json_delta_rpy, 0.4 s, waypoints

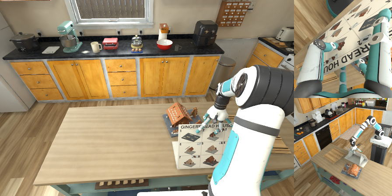R 497 -221 1103, -21 0 -98, 98 2 -21, 54, tips 0 -35 146, 108 -35 134, 20 28 147, -20 28 146, -113 -37 129. Base. Camera 26 183 1795, 73 -2 -68, -3 -100 0

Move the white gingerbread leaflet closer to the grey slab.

{"arm": {"position": {"x": 20.6, "y": 0.4, "z": 69.0}, "thumb": {"thumb_x": 0.0, "thumb_y": 0.2, "thumb_z": 0.0}, "index": {"index_x": 4.5, "index_y": -1.0, "index_z": -4.3}, "middle": {"middle_x": 0.0, "middle_y": 0.3, "middle_z": 0.1}, "ring": {"ring_x": 0.0, "ring_y": 0.2, "ring_z": 0.0}, "little": {"little_x": -0.5, "little_y": -0.3, "little_z": -0.5}}, "base": {"forward": 0.0, "left": -0.1, "turn_left": 0.0}}
